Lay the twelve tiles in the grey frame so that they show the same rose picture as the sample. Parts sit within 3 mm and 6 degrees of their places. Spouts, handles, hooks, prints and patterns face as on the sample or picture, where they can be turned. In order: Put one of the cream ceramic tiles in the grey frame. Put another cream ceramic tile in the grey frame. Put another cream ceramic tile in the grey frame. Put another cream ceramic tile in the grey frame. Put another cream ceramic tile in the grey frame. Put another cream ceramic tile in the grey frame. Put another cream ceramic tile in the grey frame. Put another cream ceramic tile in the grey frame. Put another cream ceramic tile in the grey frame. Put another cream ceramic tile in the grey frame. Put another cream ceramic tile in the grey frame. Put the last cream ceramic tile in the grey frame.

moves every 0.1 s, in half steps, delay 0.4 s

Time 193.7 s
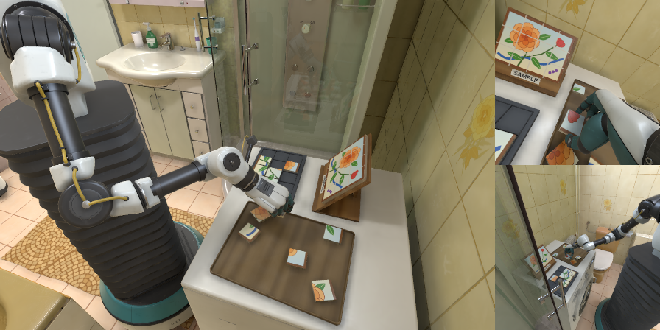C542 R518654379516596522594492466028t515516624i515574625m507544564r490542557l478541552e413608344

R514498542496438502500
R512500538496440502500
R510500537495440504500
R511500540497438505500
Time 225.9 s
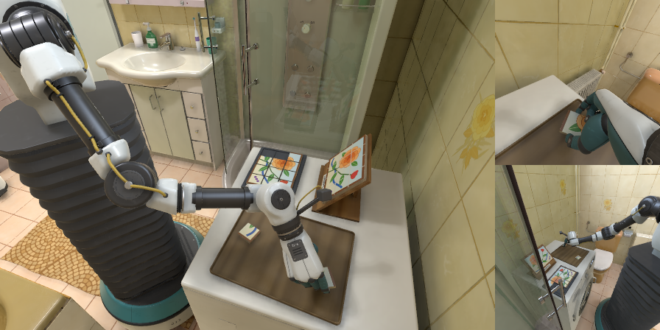C542 R539657331543590505513499401028t515516624i515574625m506544569r490540561l480539555e432605353

R487490624497466498500
R487492624497466498500m500501498r499501499l500501499
R488492626497466498500
R488492626497466498500
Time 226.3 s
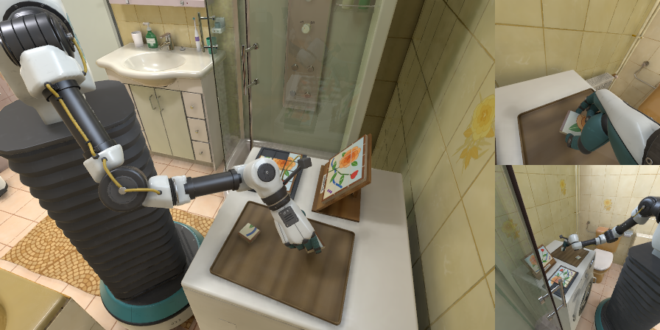C542 R536655354542590511535496406028t515516624i515574625m506544565r491540558l479540552e426611358

R488494626498466496500r500501499l500501499
R488496626498466496500
R486496625498466496500
R487496624498464496500
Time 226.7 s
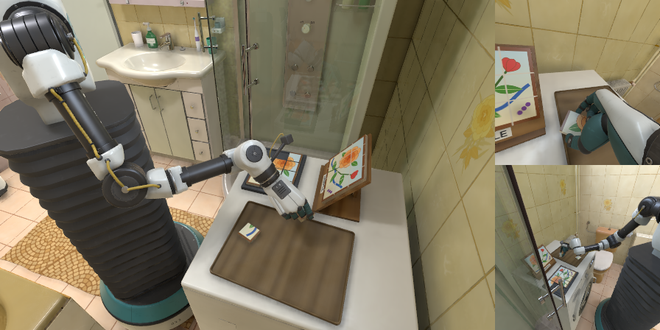C542 R533653378540590518555493417028t515516624i515574625m506545563r490541557l479541551e422618370

R487498624498464496500
R489500625498466496500
R487504624498466496500
R488506626498466496500
